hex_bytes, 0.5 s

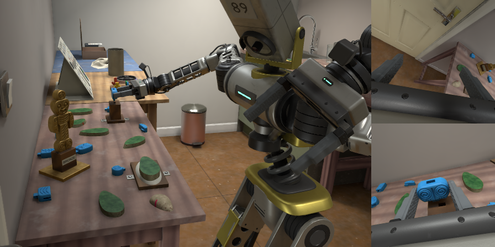R -272 394 1451, -94 18 -28, -29 0 96, 56. L 139 197 506, -73 68 -9, -43 -34 84, 110. Base. Camera 514, 1 33 94, 100 -4 0

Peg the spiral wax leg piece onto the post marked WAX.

7BE8417F47FC8107E893F800800800800800800000800800800
